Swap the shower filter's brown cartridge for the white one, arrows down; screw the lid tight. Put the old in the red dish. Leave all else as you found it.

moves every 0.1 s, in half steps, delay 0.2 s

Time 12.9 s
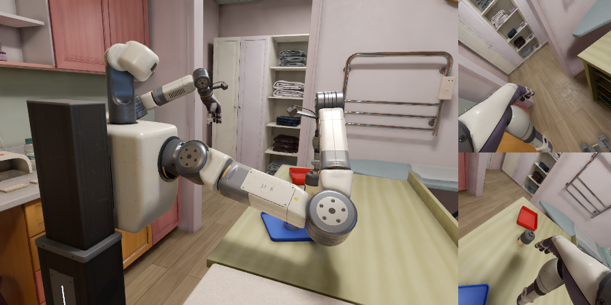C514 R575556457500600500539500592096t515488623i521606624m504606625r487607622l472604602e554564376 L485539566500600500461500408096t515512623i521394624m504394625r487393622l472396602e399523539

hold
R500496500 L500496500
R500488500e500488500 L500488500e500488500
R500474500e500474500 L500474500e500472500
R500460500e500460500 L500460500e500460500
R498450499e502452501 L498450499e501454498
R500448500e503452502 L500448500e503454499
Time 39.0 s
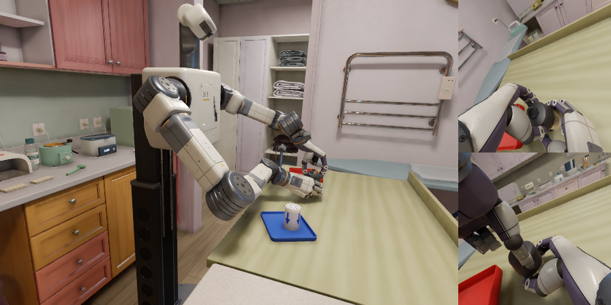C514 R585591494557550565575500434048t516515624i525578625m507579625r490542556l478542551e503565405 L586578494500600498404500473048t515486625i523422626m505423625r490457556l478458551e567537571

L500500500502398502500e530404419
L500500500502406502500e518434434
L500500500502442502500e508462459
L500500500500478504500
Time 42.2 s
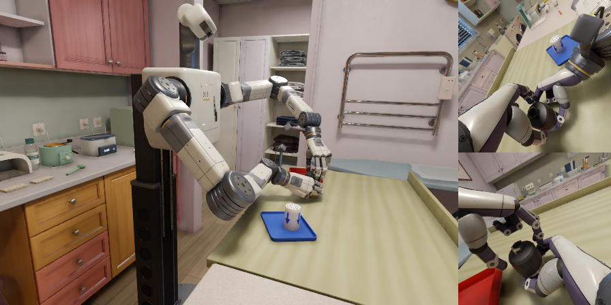C514 R585591494558550565575499434048t516515624i523578625m506579625r490542556l478542551e503565405 L586577494500600501488499599066t515494624i524413625m506413625r490460566l479461560e562498590

L500500500498596502500
L502500498498606500500
L500502498500616500500
L500504498500616500500e541506402
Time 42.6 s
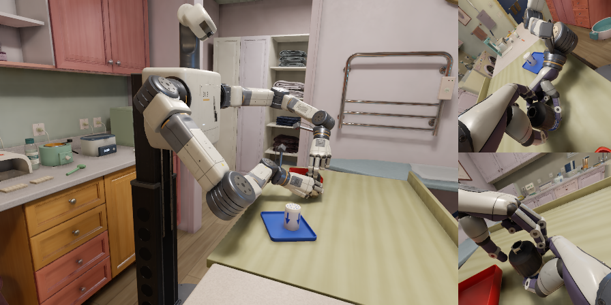C514 R585591494558550565575499434048t516515624i523578625m506579625r490542556l478542551e503565405 L586577495500600500542500591066t515494624i524413625m506413625r490460566l479461560e565509586

L500504498502614498500
Rt502545484m500477493 L502504500502612498500e529492401
L502504500502580500500
L504502500502538500500e508490463
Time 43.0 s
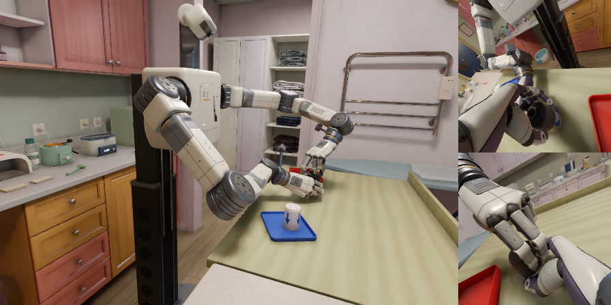C514 R585591494558550565575499434048t516515624i523578625m506579625r490542556l478542551e503565405 L585577494500600499594500534066t515494624i524413625m506413625r490460566l479461560e573512568

hold
L502500504
hold
Lt500494500i500505500m500505500
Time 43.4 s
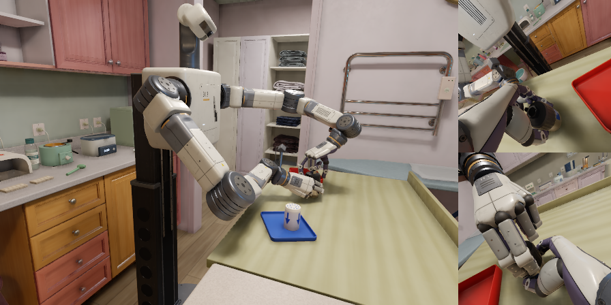C514 R585591493557550565575500434048t515515624i523578625m507579625r490542556l478542551e503565405 L585578494499600500600501498066t515494624i524413625m506413625r490460566l479461560e575511559

hold
Lt500494500i500505500m500505500
Lt500495500i500505500m500505500
Lt500496500i500505500m500505500
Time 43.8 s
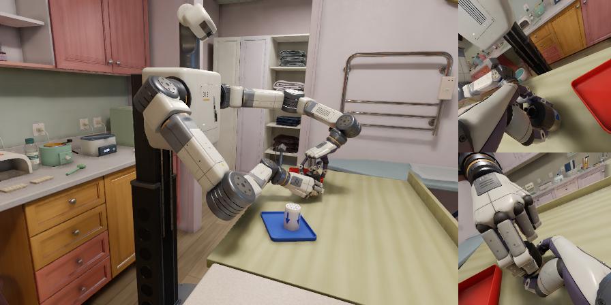C514 R585591493557550565575500434048t515515624i523578625m507578625r490542556l478542551e503565405 L586578494500600500600500498058t515490624i524417625m506417625r490460566l479461560e575511559

Li500502500m500502499
Lt501479497i499510499m500510498r500500498l500499498
Lt503462490i498518497m500518495r500500497l501500497
L500500500500484500500t504455485i498523495m499522493r500500497l501500497
L500500500500442500500i498523495r500500497l501500497e489500549
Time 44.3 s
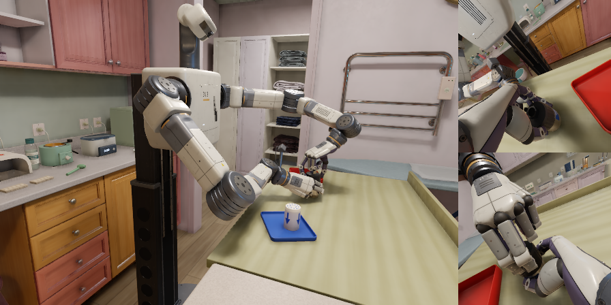C514 R585591493557550565575500434048t515515624i523578625m507579625r490542556l478542551e503565405 L586578494500600500600500498050t515485624i524420625m506420625r490460565l479461559e575511559

L500500500500406500500t505455483i498526494m500524492r500500497
L500500500500388500500r500500497l500500498e471496595
L500500500498386500500t505455483r500500497l500500498
L500500500498386500500e461484592
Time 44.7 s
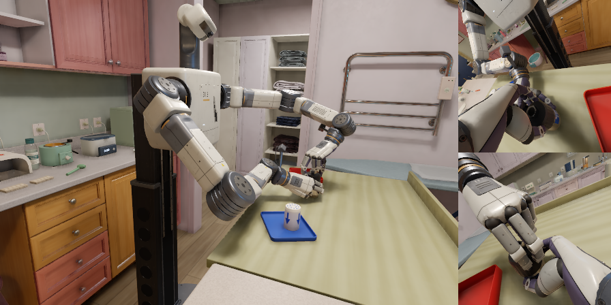C514 R585591493557550565575500434048t515515624i523578625m507579625r490542556l478542551e503565405 L586578494500600501591500541048t515484624i525421625m506421625r490460561l479461555e573511567

L500500500498390500500i496525494r500499498l500499498
L500500500500400500500
Re500502502 L500500500500410500500e474462543
L502500500500418500500t507454483r500499498l500499499
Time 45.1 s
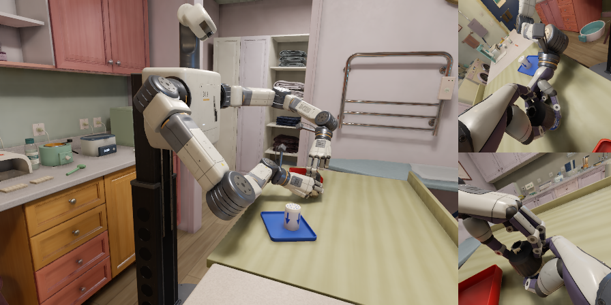C514 R585591493557550565575500434048t515515624i523578625m507579625r490542556l478542551e503565405 L586578494500600500537500593048t514484624i525421625m507421625r490460558l479460553e566508585

L502500500500428500500
L500502498500434500500e491488513
L500502498500434500500r499498499l500499499
L500502500500430500500
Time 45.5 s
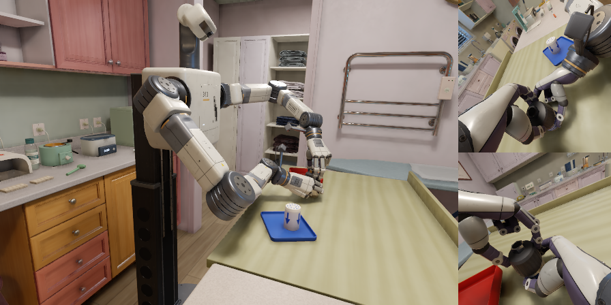C514 R585591493557550565575500434048t515515624i523578625m507579625r490542556l478542551e503565405 L586577494500600501484499599048t514484624i525421625m507421625r490459557l478459552e562501592

L500502498500428500500
L502502498500426500500
L502500498500414500500
L502500498500400500500t508454483
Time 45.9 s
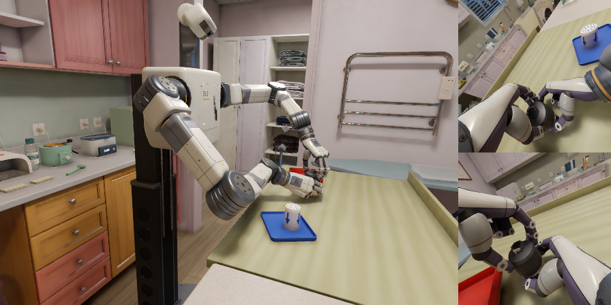C514 R585591493557550565575500434048t515515624i523578625m507579625r490542556l478542551e503564405 L585577494500600500440500580048t514484624i525421625m507421625r490457556l478458551e561503593

L502500498500388500500e545522421
L504500498502386500500
L504500498502384500500e548518389
Re500502502 L502500498502384500500
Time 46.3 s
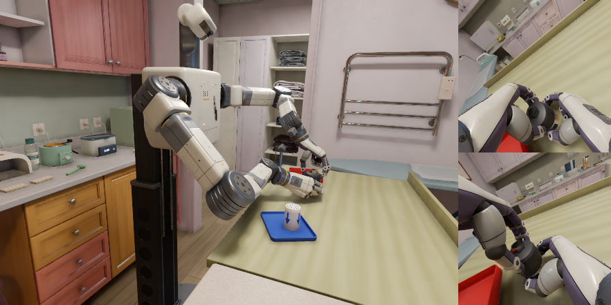C514 R585591493557550565575500434048t515515624i523578625m507579625r490542556l478542551e503565405 L585577494499600499403500524048t514484624i525421625m507421625r490457556l478458551e566508584

L502500498502384500500e532508390
L502502498502384502500e526476391
Re500502502 L502500500504384502500e516448396
L502500500504384502500t508454482m499524493e509432407
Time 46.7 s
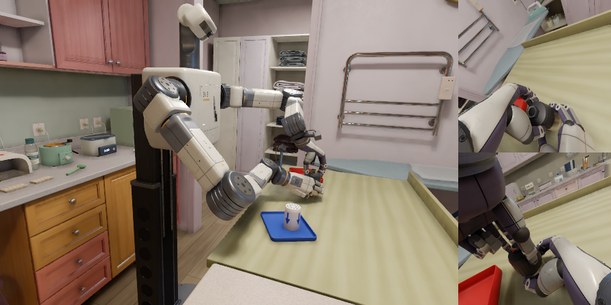C514 R585591493557550565575500434048t515515624i523578625m507579625r490542556l478542551e503565405 L585577494500600498414499448048t515484624i525421625m507421625r490457556l478458551e574511564

L502500500502418502500e502450438
L502500500502462502500
hold
hold
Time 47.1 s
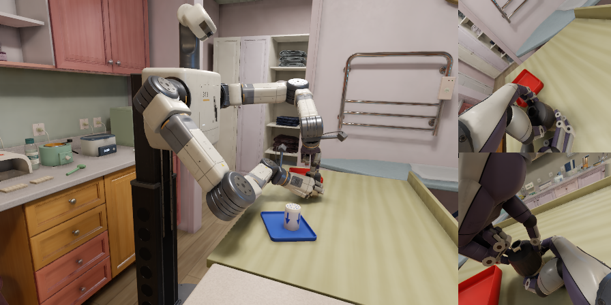C514 R585591493557550565575500434048t515515624i523578625m507579625r490542556l478542551e503565405 L585577494501600499463500407048t516484624i525421625m506421625r490457556l478458551e576500547

hold
Lt504470493i497516498m500514497
Lt501495500i499503500m500503500
Lt500502500i500498500m500499500
Lt500503500i501497500m500497500
Lt500509499i501493500m500492500r500501501l500501501
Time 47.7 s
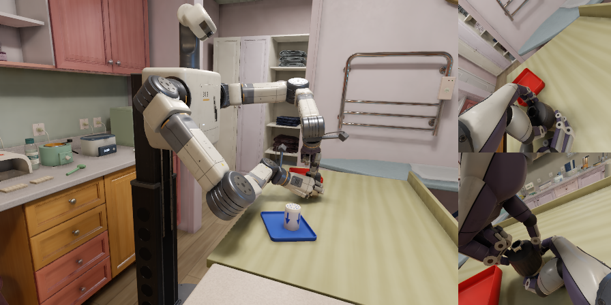C514 R585591493557550565575500434048t515515624i523578625m507579625r490542556l478542551e503565405 L586577494501600500464500407051t516486625i524420626m505420626r490457556l478458551e576500546

L500502500500506500500t500511499i500490500m501488499r500501502l500500503
L500500500500544500500t500507500i499496500m501493500r500502506l500501504
L500500502500584500500t500501501i499501500m501500500r500501504l501502506
L500500502500608500500t500497501m500504500r501502504e491466553
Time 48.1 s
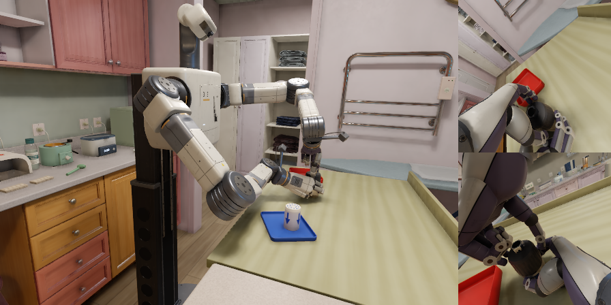C514 R585591493557550565575500434048t515515624i523578625m507579625r490542556l478542551e503565405 L586577494500600500461500408070t516496624i525411626m506410625r490458557l478458553e576500546

L498500502500614500500r500502503l501500502
Rt504545484i499473493 L498498500500614500500r500501503l500500502
L500500500500614500500e477480595
L500502502500612500500r500499502e469504612
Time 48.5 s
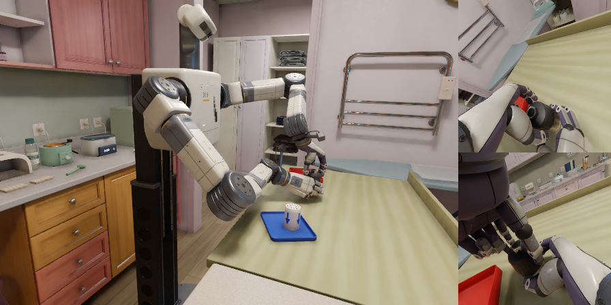C514 R585591493557550565575500434048t515515624i523578625m507579625r490542556l478542551e503565405 L586577494500600500409500459066t515494625i524413626m506413625r490461563l478460558e575494555

L500500502500612500500l501501501
L500500502500614500500
L502496502498610500500e458484580
L502498502498596502500r500500501
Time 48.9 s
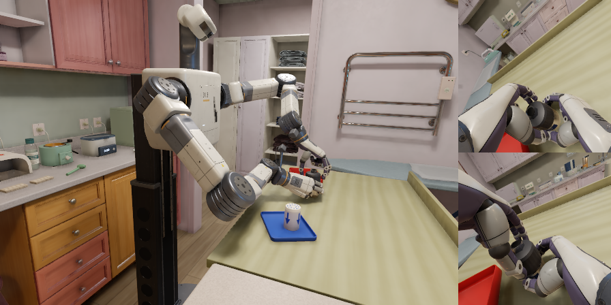C514 R585591493557550565575500434048t516515624i525578625m507579625r490542556l478542551e503565405 L585577494500600501407500536066t516494625i524413626m506413625r490460565l478461560e569494576

L502496500498578502500
L502498498498570502500e493446489
L502498500498560500500
L504496500498548498500e499454474
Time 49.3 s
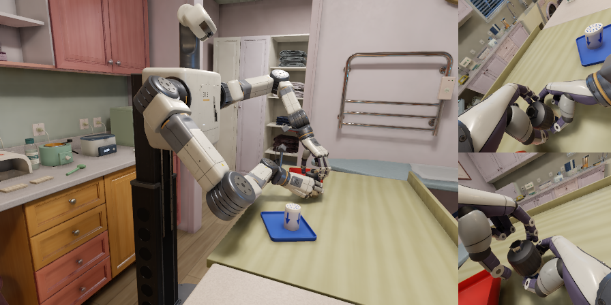C514 R585591493557550565575500434048t516515624i525578625m507579625r490542556l478542551e503565405 L585577494499600501447499585066t516494625i524413626m506413625r490460566l479461560e563489587

L504498500500540498500e501496494
L504500500500538500500
L500502502500538500500e501568534
L498502502500538500500
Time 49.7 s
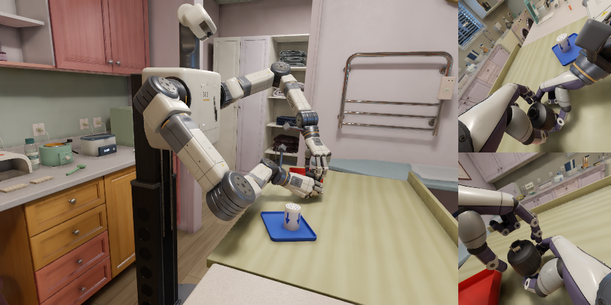C514 R585591493557550565575500434048t516515624i525578625m507579625r490542556l478542551e503565405 L586576494500600500477500597066t516494625i524413626m506413625r490460566l479461560e563481583

L500502500500552500500e506580518
L500500498500572500500e511588505
L500500502500588502500
L502500502500600500500
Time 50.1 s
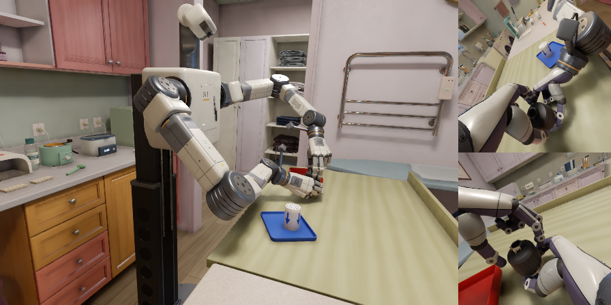C514 R585591493557550565575500434048t516515624i525578625m507579625r490542556l478542551e503565405 L585576494500600501509499600066t516494625i524413626m506413625r490460566l479461560e563494588

L502500498498610500500
L500504498500616500500e542520410
L500504498500614500500
L500504500500614500500e533502400
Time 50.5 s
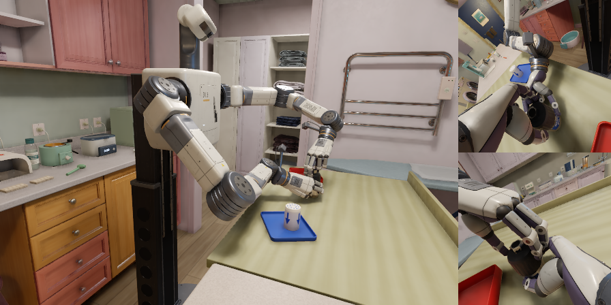C514 R585591493557550565575500434048t516515624i525578625m507578625r490542556l478542551e503565405 L585576494500600500571500570066t516494625i524413626m506413625r490460566l479461560e569506580

L500504500502606500500
L502502500502568498500
hold
Rt504546483m498477492
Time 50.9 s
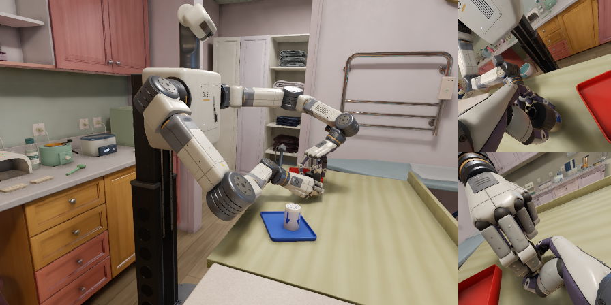C514 R585591493557550565575500434048t516515624i525578625m507578625r490542556l478542551e503565405 L585577494499600499600501503066t516494625i524413626m506413625r490460566l479461560e575508562

hold
Lt499501500m500501500
Lt499497500i500504500m500505500
hold
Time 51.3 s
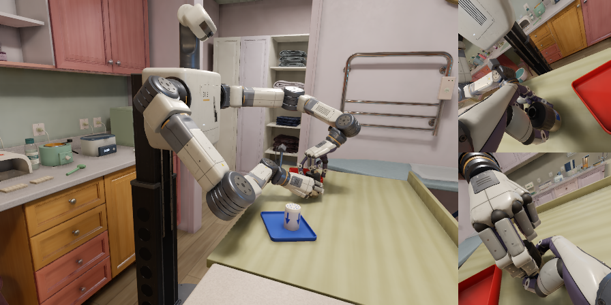C514 R585591493557550565575500434048t516515624i525578625m507578625r490542556l478542551e503565405 L585577494500600500600500499066t516494625i524413626m506413625r490460566l479461560e575508559

Li500504500m500505500
Lt500497500i500505500m500505500
Li500505500m500505500
Lt500497500i500505500m500505500
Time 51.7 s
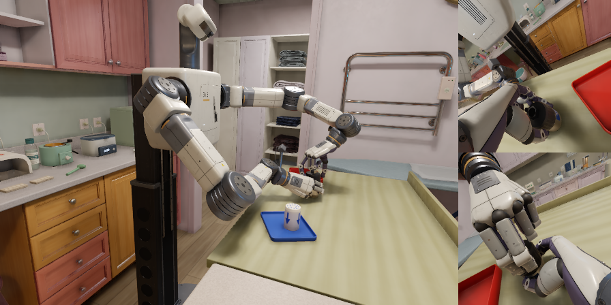C514 R585591493557550565575500434048t516515624i525578625m507578625r490542556l478542551e503565405 L585577494500600500600500499057t515491625i524419626m506420625r490460566l479461560e575508559

Lt500497500i500501500m501500500
Lt501492499i499505499m500504499r500500499
L502500502500472500500t502474495i498513497m500513496r500500497l500500498
L502500502500430500500t503458488i498522495m499521493l501500497e489496555
L500500502500398500500t504456486i498524494m499523492r500500497
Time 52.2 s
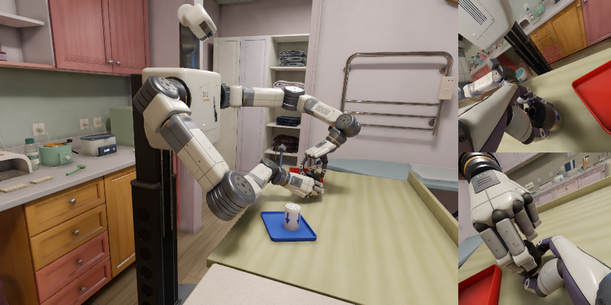C514 R585591493557550565575500434048t516515624i525578625m507578625r490542556l478542551e503565405 L585577494500600500600500500052t515488625i524422625m506422625r490460566l479461560e575508559

L500498502500386500500t505454485i498526494m499525492r500500497l501499497e471492595
L500498500500384500500m499526492r500500497
Re500502502 L500500500498386500500r500500497l500500498e460480588
L500500500498394500500t506454484r500500497l500500498
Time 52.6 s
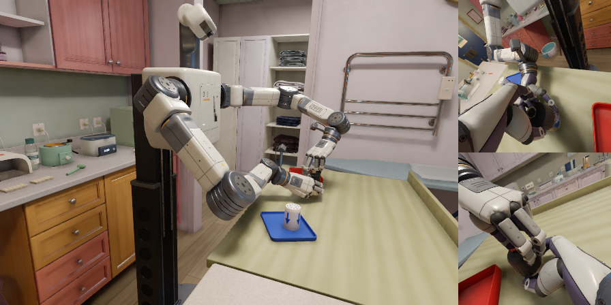C514 R585591494557550565575500434048t516515624i525578625m507578625r490542556l478542551e503565405 L585577494500600501578499563048t514486625i525423625m506423625r490460562l479461556e572507573

L500500502498406500500
L500500502500416500500m500524491r500499498l500499498e477456532
L500500500500424500500
L498500500500434500500
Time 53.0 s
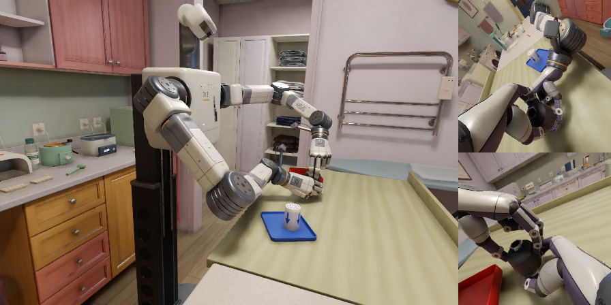C514 R585591494557550565575500434048t516515624i525578625m507578625r490542556l478542551e503565405 L586577494500600500518500598048t514487625i525424625m506423625r490460559l479460553e564503588

L498500500500440500500r499499499l500499499e489488515
L498500500500442500500e491516515
L498500500500438500500
L498500500502434500500t507453484r500499499l500499499
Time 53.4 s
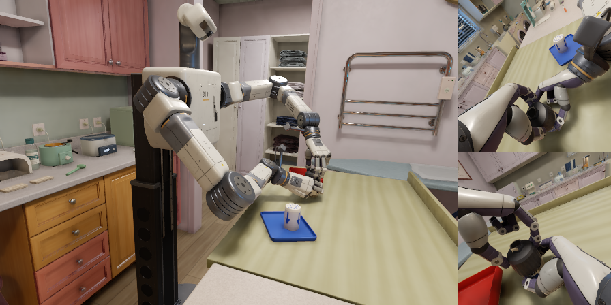C514 R585591494557550565575500434048t516515624i525578625m507578625r490542556l478542551e503565405 L585577494499600500468500595048t513487624i525424625m507423625r490459557l478459552e561497591

L498500500502430500500
L500500500502420498500
L500500500500406498500t508453484r500498499
L498500498500394500500e542518432
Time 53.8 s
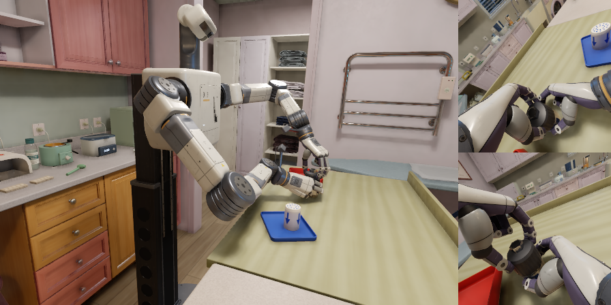C514 R585591494557550565575500434048t516515624i525578625m507578625r490542556l478542551e503565405 L585577494499600500432499574048t513487625i525424625m507423625r490458556l478458551e562501591

L498498498500386500500
L500498496502386500500e548516393
L500498496502384500500
L500498496502384500500e534520390
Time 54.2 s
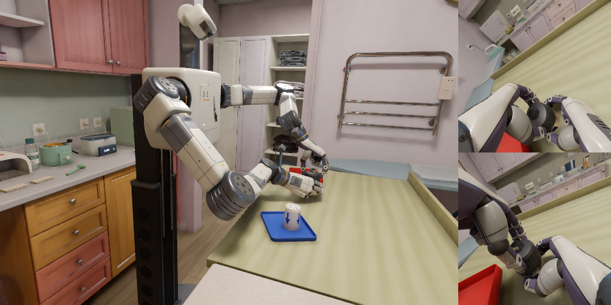C514 R585591494557550565575500434048t516515624i525578625m507578625r490542556l478542551e503565405 L586577495499600499400499500048t514487625i525424625m507423625r490457556l478458551e571506575

L498500496502384500500e526504395
Re498498502 L498500496502386502500e518468398
L498498496502386502500e509438403
Re502502502 L500494496502410502500e503438425
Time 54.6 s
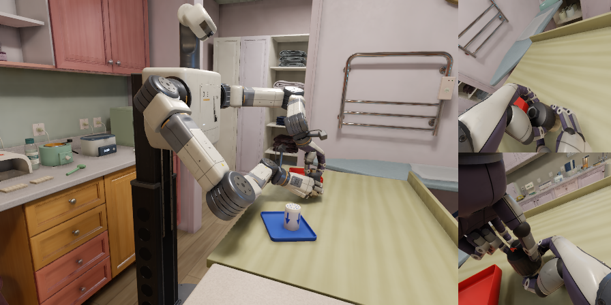C514 R585591493557550565575500434048t516515624i525578625m507578625r490542556l478542551e503565405 L585577495500600499423499436048t515487625i525424625m507423625r490457556l478458551e575508560

L502488496502450500500e498452460
L502488498e498474484
Le499490492
hold
